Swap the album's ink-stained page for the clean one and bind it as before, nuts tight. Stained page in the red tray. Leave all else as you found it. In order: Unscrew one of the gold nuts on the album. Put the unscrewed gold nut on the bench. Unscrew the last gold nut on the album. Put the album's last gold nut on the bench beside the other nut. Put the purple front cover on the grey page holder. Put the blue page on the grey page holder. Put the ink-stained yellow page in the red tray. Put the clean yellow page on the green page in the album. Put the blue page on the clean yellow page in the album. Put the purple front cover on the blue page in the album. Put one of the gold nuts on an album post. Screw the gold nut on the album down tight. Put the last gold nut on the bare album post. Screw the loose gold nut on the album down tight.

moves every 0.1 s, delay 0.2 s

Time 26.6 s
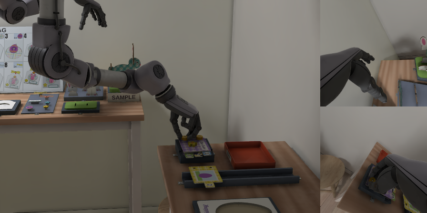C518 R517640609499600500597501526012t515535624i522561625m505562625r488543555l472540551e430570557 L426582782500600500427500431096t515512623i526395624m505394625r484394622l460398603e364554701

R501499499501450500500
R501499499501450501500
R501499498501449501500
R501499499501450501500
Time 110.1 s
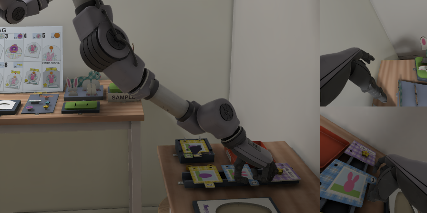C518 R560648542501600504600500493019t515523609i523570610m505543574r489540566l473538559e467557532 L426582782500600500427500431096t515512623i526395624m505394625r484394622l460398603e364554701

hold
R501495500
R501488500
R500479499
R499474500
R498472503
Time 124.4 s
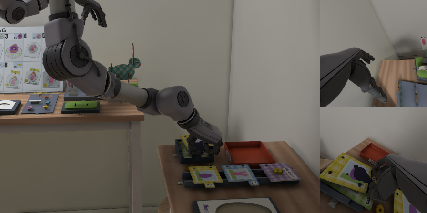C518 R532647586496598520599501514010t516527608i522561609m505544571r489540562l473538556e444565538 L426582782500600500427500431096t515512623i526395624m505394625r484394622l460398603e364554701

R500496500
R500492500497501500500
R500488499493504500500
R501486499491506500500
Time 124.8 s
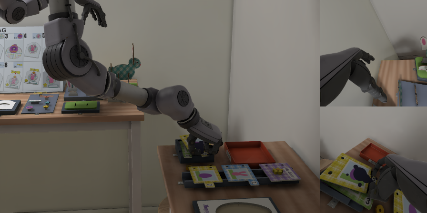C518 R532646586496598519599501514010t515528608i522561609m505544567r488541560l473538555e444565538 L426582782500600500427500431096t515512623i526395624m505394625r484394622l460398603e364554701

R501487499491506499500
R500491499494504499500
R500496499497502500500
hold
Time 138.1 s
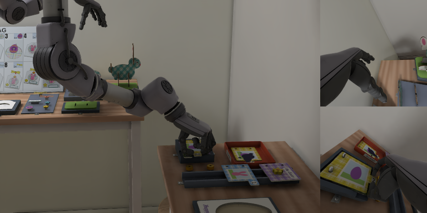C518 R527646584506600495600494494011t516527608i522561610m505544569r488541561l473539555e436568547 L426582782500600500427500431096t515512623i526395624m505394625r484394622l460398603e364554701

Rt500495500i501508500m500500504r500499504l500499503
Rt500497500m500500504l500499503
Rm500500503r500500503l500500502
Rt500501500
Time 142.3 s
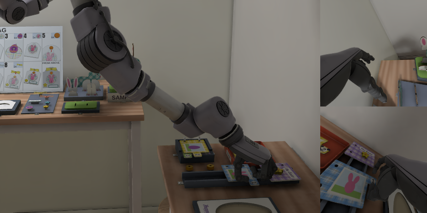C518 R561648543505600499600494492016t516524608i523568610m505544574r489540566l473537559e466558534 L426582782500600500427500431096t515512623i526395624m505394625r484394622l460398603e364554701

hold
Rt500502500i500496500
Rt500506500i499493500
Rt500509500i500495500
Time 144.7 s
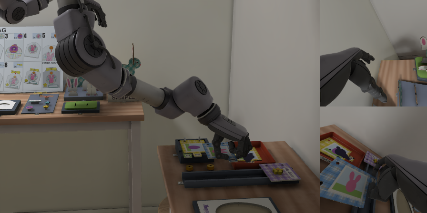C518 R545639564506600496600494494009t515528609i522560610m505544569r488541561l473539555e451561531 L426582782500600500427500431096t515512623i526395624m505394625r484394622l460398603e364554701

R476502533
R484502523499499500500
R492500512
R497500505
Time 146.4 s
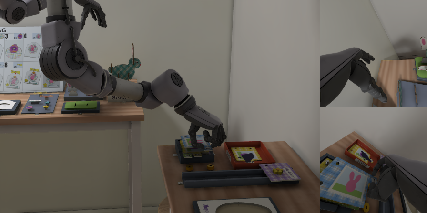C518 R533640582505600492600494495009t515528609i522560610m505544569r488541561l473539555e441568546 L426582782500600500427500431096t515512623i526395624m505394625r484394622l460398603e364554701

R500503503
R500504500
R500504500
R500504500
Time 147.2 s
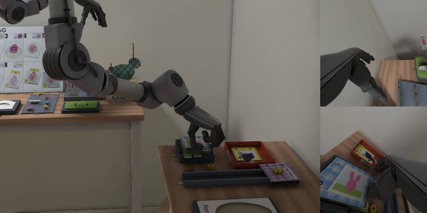C518 R533643585504599491600495494009t515528609i522560610m505544569r488541561l473539555e442569549 L426582782500600500427500431096t515512623i526395624m505394625r484394622l460398603e364554701

R500506500
R500503500501500500500
hold
hold
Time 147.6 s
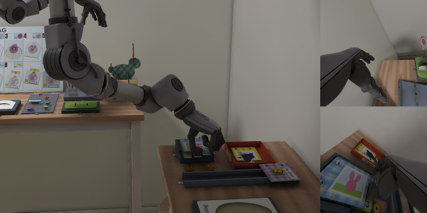C518 R533646585504600493600495494009t515528609i522560610m505544569r488541561l473539555e442569549 L426582782500600500427500431096t515512623i526395624m505394625r484394622l460398603e364554701

Ri500498500
Rt500501500i500499500
Rt500499500i500501500
hold
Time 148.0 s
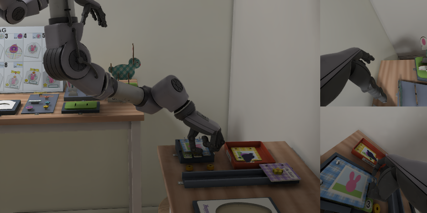C518 R533646585504600493600496494009t516528608i522561610m505544569r488541561l473539555e442569549 L426582782500600500427500431096t515512623i526395624m505394625r484394622l460398603e364554701

Rt500498500i500502500
Rt500496500i501506500m500500502r500499502l500499502
Rt500494500i501508500m500500504r500499504l500499503
Rt500497500m500500504r500499504l500499503
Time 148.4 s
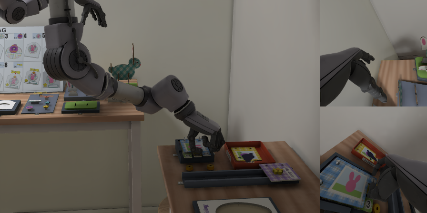C518 R533646585504600493600496494012t515526609i522562610m505544569r488541561l473539555e442569549 L426582782500600500427500431096t515512623i526395624m505394625r484394622l460398603e364554701

Rm500500503r500500503l500500502
Rt500501500m500500502
R500499500r500500501l500500501
R500494500
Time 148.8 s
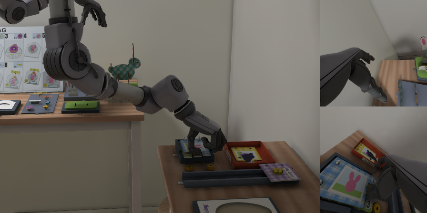C518 R533646585504600493600496494019t515523609i523569610m505543573r489540565l473538559e442569549 L426582782500600500427500431096t515512623i526395624m505394625r484394622l460398603e364554701

R500489500
R500487500
R500487500
R500492500
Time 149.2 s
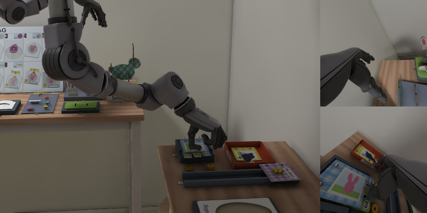C518 R533642585504600493600495494018t515523609i523569610m505543574r489540566l473538559e441568548 L426582782500600500427500431096t515512623i526395624m505394625r484394622l460398603e364554701

hold
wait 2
Rt500498504i500504505m500500505
Rt500489512i501515513m500505523
Rt499475515i502528514m500525542
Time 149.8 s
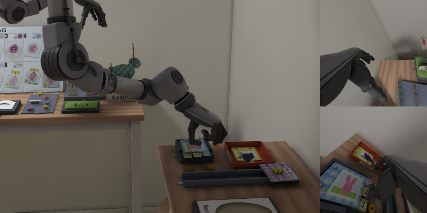C518 R533640585504600493600495494019t515523609i523570610m505543574r489540566l473538559e441568547 L426582782500600500427500431096t515512623i526395624m505394625r484394622l460398603e364554701

Rt500470510i502527509m500549543
Ri502519501m500551527
Rt501488499m500537508
Rm500520501
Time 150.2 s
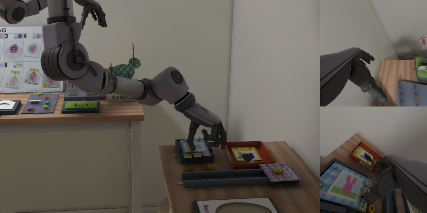C518 R533640585504600493600496494079t515495625i525600625m505578622r489540566l473538559e441568547 L426582782500600500427500431096t515512623i526395624m505394625r484394622l460398603e364554701

hold
Rt500499500i500501500m500504500
R500499500
R500494500
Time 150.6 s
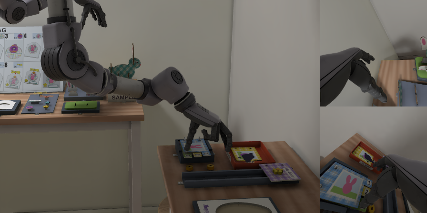C518 R533640585504600493600496494096t515488623i526605624m505606626r489540566l473538559e441568547 L426582782500600500427500431096t515512623i526395624m505394625r484394622l460398603e364554701

R501488499
R508484495500499500500
R518483489501498501500t500504501i500498501m500498500
R530488481501496501500t500507502i499495501m500495500
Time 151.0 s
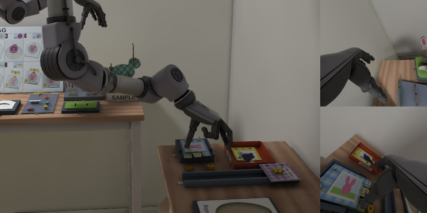C518 R533636584504600493600495494096t515488623i526605625m505606626r489540566l473538559e442567545 L426582782500600500427500431096t515512623i526395624m505394625r484394622l460398603e364554701

R539495476501494501500t500510502i499492501m500492500
R544499473502493501500t500511501i499490500m500490500
R545499472502494501500t500510500i499490500m500489500
R544499472502494501500i499490500m500489500
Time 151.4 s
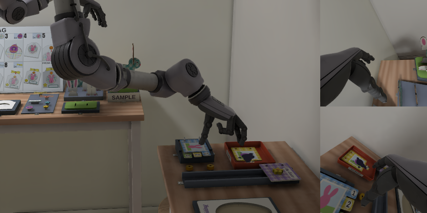C518 R547633576503600495600497501089t515495625i525598626m505600625r489540566l473538559e456562536 L426582782500600500427500431096t515512623i526395624m505394625r484394622l460398603e364554701

R543499473502494501500i499490500m500489500
R543499473501494501500t499501498i499490500m500489500
R542501474501494501500t499504500i499490500m500489500
R532507480501495501500t500508500i499490500m500489500
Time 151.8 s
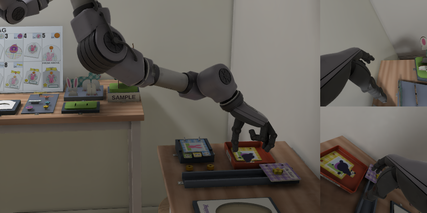C518 R566632564501600499599499511066t516504625i524584626m505586626r489540566l473538559e471556535 L426582782500600500427500431096t515512623i526395624m505394625r484394622l460398603e364554701

R521513487t500510500i500495500m500495500
R510516494500499500500t500509500i500495500m500495500
R503514499t500509500i500496500m500496500
R499509499t500500499i500497500m500499500
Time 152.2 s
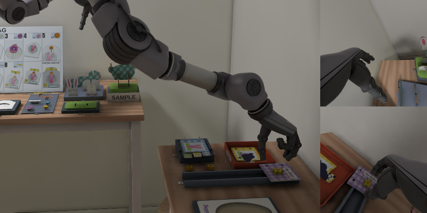C518 R578636557500600500599500516047t515513625i523574626m505575626r489540566l473538559e482554543 L426582782500600500427500431096t515512623i526395624m505394625r484394622l460398603e364554701

Rt500505499i500496499m500495499r500500499l500500499
Rt500502500i500500499m500499500r500500501l500500501
Rt500505500r500500501l500500501
Rt500502500i500499500m500499500r500500501l500500501
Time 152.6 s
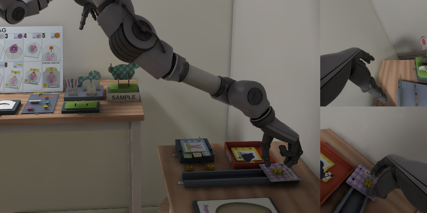C518 R579639557500600500599500517036t515519624i523570625m505570625r489540566l473538559e482554545 L426582782500600500427500431096t515512623i526395624m505394625r484394622l460398603e364554701

Rt500508499i500496500m500496499r500500498l500500498
Rt500501500i500501500m500500499r500500499l500500499
Ri500502500m500502500
Rr500500501l500500501
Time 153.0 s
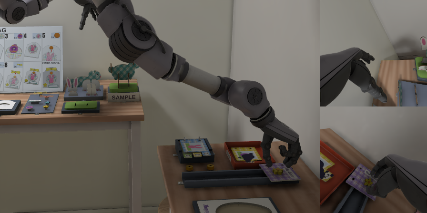C518 R579639557500600500599500517029t515524624i522568625m505568625r489540566l473538559e482554545 L426582782500600500427500431096t515512623i526395624m505394625r484394622l460398603e364554701

Rt500499500
R500501500
R500505500500498500500
R500509501500497500500
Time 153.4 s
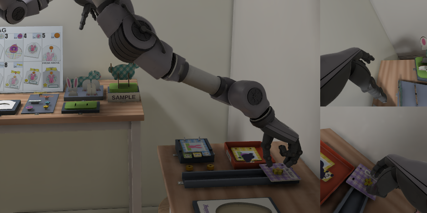C518 R579639557500600500599500517033t515523624i523571625m505571625r489540566l473538560e482554545 L426582782500600500427500431096t515512623i526395624m505394625r484394622l460398603e364554701

R500510501
R500509500500499500500
R500506500
hold
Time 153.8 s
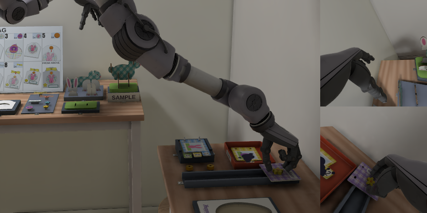C518 R578643557500600500598500520033t515523624i523571625m505571625r489540566l473538560e485554549 L426582782500600500427500431096t515512623i526395624m505394625r484394622l460398603e364554701

hold
Rt500501500m500499500
Rt500505500i500496500m500495500
Rt500508500i499493500m500492500
Rt500511500i499490500m500490500
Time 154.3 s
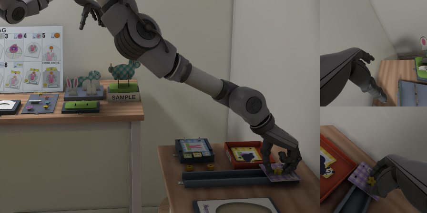C518 R579644557500600500598500520032t515523624i523570625m505569625r489540566l473538560e485554550 L426582782500600500427500431096t515512623i526395624m505394625r484394622l460398603e364554701

Rt500511500i499490500m500495500
Rt500504500i500496500
Rt500502499i500500499m500498499
Rt501506498i500499499m500496499r500500498l500500498
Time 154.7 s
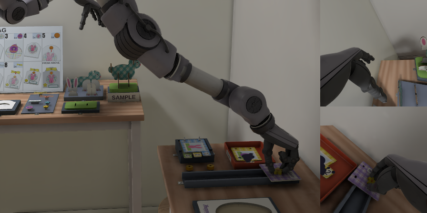C518 R579643557500600500598500520017t515530625i522561626m505562626r489540566l473538560e485554550 L426582782500600500427500431096t515512623i526395624m505394625r484394622l460398603e364554701

Rt501506498r500500497
Rt501507498i500497499l500500497
Rr500500497
hold
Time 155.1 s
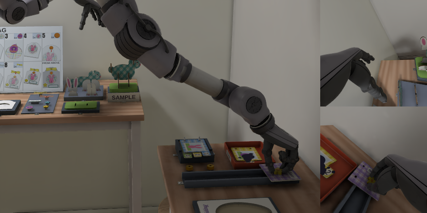C518 R579643557500600500598500520016t515530624i522562625m505561625r489540563l473538557e485554550 L426582782500600500427500431096t515512623i526395624m505394625r484394622l460398603e364554701

Rm500497499r500500497l500500498
R500500500
R500497500t500506499r500501498l500500498
R500492500
R500485499
R499480500i500496500r500501498l500501499
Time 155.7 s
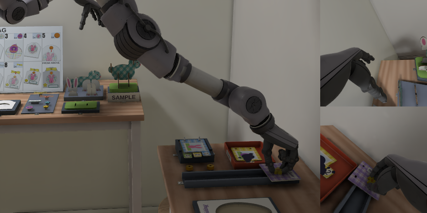C518 R578643557500600500598500520016t515531624i522562625m505561625r488541560l473538554e484554548 L426582782500600500427500431096t515512623i526395624m505394625r484394622l460398603e364554701

R489481507
R478485514
R466493521
R459499526501501500500
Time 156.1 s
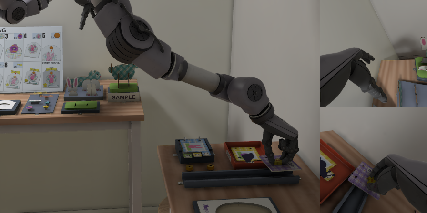C518 R576635559500600499598500520016t515531624i522562626m505561625r488542558l473538553e477555538 L426582782500600500427500431096t515512623i526395624m505394625r484394622l460398603e364554701

R455502529
R454503529
R456502528500501501500
R455502529
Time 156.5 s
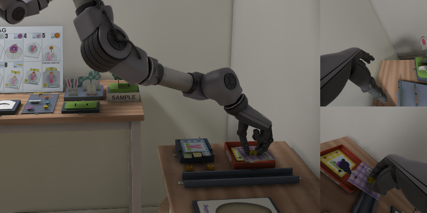C518 R558634570500600500598500519016t515531624i522562626m505561625r488542558l473539553e462559533 L426582782500600500427500431096t515512623i526395624m505394625r484394622l460398603e364554701

R455502529
R457502528
R460501526500501500500
R463501523
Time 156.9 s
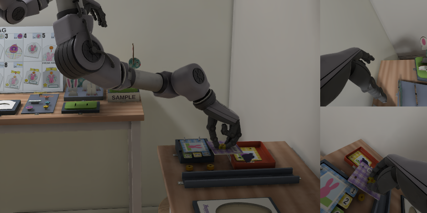C518 R538635582500600500598500518016t515531624i522562626m505561625r488542558l473539553e446564536 L426582782500600500427500431096t515512623i526395624m505394625r484394622l460398603e364554701

R473501517
R484501510
R494500504
hold
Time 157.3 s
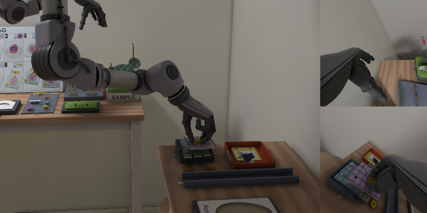C518 R525635590500600499599500517016t515531624i522562626m505561625r488542558l473539553e435567542 L426582782500600500427500431096t515512623i526395624m505394625r484394622l460398603e364554701

R500500500
hold
hold
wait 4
R500501503501501500500
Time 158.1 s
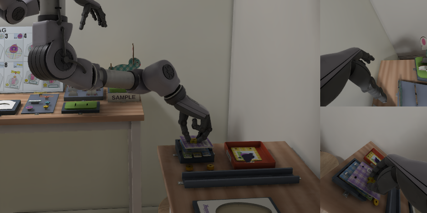C518 R524635591500600499599500517016t515531624i522562626m505561625r488542558l473539553e435567542 L426582782500600500427500431096t515512623i526395624m505394625r484394622l460398603e364554701

R499501507
R498502511502501500500
R498502514502502500500
R498502512502502500500
R499502508502501500500
